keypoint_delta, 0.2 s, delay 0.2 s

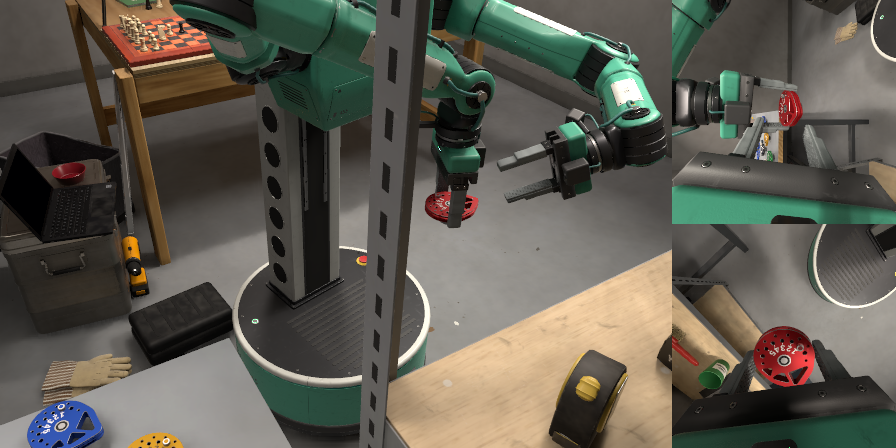R 185 541 815, 0 100 -1, -9 1 100, 75. L 282 499 826, -94 35 -5, 35 94 2, 54. Camera 666, 0 58 82, 100 0 0

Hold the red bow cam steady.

R500501499498500510500500490 L501500501500500500499500500
